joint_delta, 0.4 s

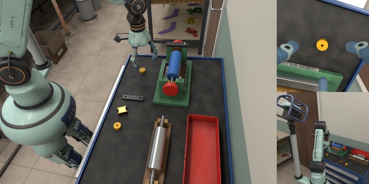R joints -20 23 104 -2 50 -44, 450 160 1036, -1 -1 -100, 41 91 -1, 87, tips 0 -53 147, 44 26 148, -44 26 147. Torso joints 319. Base. Camera 542 -523 1572, -13 67 -74, 99 6 -12

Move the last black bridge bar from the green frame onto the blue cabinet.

R499510375504614875528t500488500i513507500m487507500 B500500500
